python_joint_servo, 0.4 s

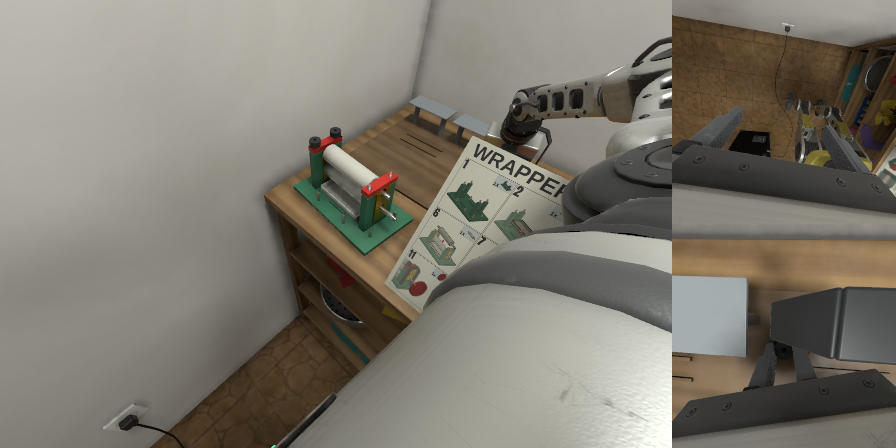R joints 56 84 -98 50 -75 42 -144, 289 -746 844, 11 -27 -96, -94 -35 -1, 23. L joints 11 110 13 134 -59 92 -135, 263 308 1148, 0 0 -100, 0 -100 0, 110. Torso joints 473. Base. Head -40 51. Camera 98 -49 1340, 48 -40 -78, -64 -77 0
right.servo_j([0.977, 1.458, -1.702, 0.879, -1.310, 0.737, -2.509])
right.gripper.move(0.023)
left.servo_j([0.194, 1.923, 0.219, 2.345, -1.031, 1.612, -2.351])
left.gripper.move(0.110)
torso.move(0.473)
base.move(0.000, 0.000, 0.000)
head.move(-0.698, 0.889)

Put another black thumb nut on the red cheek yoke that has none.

right.servo_j([1.068, 1.618, -1.626, 1.117, -1.508, 0.857, -2.370])
right.gripper.move(0.017)
left.servo_j([0.196, 1.921, 0.218, 2.346, -1.032, 1.613, -2.350])
